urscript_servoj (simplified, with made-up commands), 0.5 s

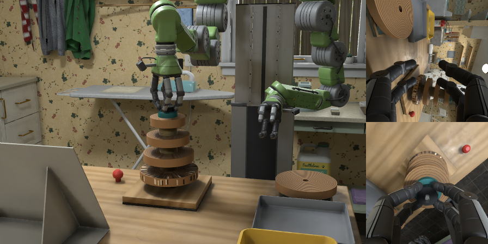R joints 2 40 58 14 122 145 -107, 649 -222 1133, 0 0 -100, -69 -72 0, 15, tips 19 -14 145, 18 17 145, -18 18 146, -18 -17 146. L joints -44 -31 5 130 110 57 40, 449 52 1031, 96 -9 -27, 27 -3 96, 38, tips 18 28 146, 18 -27 146, -18 -27 146, -18 27 146. Torso joints 790. Base. Camera 1856 138 1391, -94 -24 -24, -25 97 -2
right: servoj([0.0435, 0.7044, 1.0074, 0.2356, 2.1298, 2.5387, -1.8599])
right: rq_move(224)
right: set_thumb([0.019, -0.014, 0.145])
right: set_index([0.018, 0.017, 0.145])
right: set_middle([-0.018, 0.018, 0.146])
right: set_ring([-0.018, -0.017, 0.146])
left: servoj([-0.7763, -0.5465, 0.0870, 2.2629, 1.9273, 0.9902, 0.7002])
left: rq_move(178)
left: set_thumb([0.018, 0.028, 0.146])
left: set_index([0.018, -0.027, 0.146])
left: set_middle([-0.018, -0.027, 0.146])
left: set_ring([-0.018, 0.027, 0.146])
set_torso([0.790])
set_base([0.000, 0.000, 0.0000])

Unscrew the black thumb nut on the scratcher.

right: servoj([0.0426, 0.6885, 1.0432, 0.2117, 2.1468, 2.5201, -2.4845])
right: rq_move(253)
right: set_thumb([0.019, -0.003, 0.141])
right: set_index([0.018, -0.002, 0.137])
right: set_middle([-0.018, 0.000, 0.138])
right: set_ring([-0.018, 0.004, 0.137])
left: servoj([-0.7780, -0.5503, 0.0884, 2.2603, 1.9224, 0.9876, 0.7086])
left: set_thumb([0.018, 0.028, 0.147])
set_torso([0.791])
